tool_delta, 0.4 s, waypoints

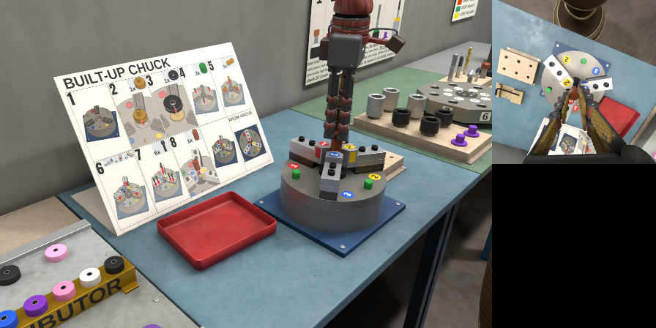R 180 320 756, 0 100 -1, -38 -1 -93, 20. Camera 507, 0 47 88, 100 -1 0

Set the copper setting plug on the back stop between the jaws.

R499500511500500500490
